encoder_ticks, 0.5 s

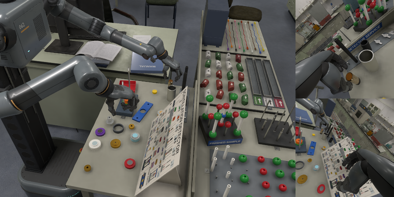R joints 31 66 -17 109 79 -71 -5, 597 -278 321, 1 0 -100, 77 64 1, 48, tips 17 14 123, 26 79 125, 6 79 125, -13 41 66. L joints 40 32 -37 62 32 -50 29, 733 269 91, 0 0 -100, -100 0 0, 41, tips 17 -18 124, 26 -75 125, 6 -75 125, -13 -40 67. Torso joints 754. Base. Camera 803 -921 958, -13 74 -66, 98 18 2
2402,2803,1850,3285,2948,1239,1992,48,17,14,123,26,79,125,6,79,125,-13,41,66,2504,2416,1626,2755,2409,1479,2382,41,17,-18,124,26,-75,125,6,-75,125,-13,-40,67,754,0,0,2048

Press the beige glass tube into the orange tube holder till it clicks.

2402,2803,1850,3285,2948,1239,1992,48,17,15,123,27,79,125,6,79,125,-13,41,67,2509,2377,1610,2667,2401,1544,2373,41,16,-18,124,26,-75,125,6,-76,125,-13,-40,66,754,0,0,2048
